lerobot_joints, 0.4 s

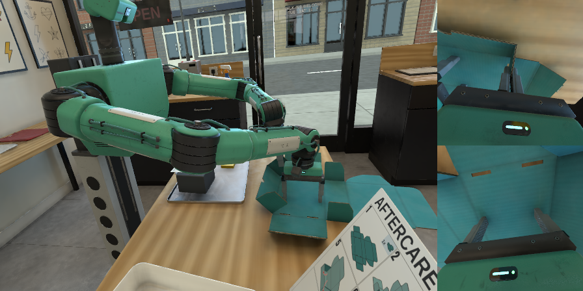R joints 80 9 -99 65 86 -76 -35, 677 -6 15, 0 0 -100, -100 -2 0, 99. L joints 72 35 -84 102 67 -86 67, 595 135 65, 16 1 -99, -2 100 0, 3. Torso joints 623. Base. Camera 699 -761 525, -34 86 -38, 94 32 -11
{"right_j1.pos": 80.1, "right_j2.pos": 9.4, "right_j3.pos": -98.9, "right_j4.pos": 64.7, "right_j5.pos": 85.5, "right_j6.pos": -76.2, "right_j7.pos": -34.8, "right_grip.pos": 90, "left_j1.pos": 72.2, "left_j2.pos": 34.9, "left_j3.pos": -83.5, "left_j4.pos": 101.7, "left_j5.pos": 66.6, "left_j6.pos": -85.9, "left_j7.pos": 67.4, "left_grip.pos": 3, "t1.pos": 622.9, "forward.pos": 0.0, "left.pos": 0.0, "turn_left.pos": 0.0}

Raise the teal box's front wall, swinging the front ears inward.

{"right_j1.pos": 79.3, "right_j2.pos": 9.4, "right_j3.pos": -99.4, "right_j4.pos": 64.8, "right_j5.pos": 85.0, "right_j6.pos": -75.3, "right_j7.pos": -35.1, "right_grip.pos": 91, "left_j1.pos": 72.4, "left_j2.pos": 24.9, "left_j3.pos": -81.1, "left_j4.pos": 74.5, "left_j5.pos": 86.1, "left_j6.pos": -97.0, "left_j7.pos": 51.1, "left_grip.pos": 4, "t1.pos": 621.4, "forward.pos": -0.1, "left.pos": -0.1, "turn_left.pos": 0.0}
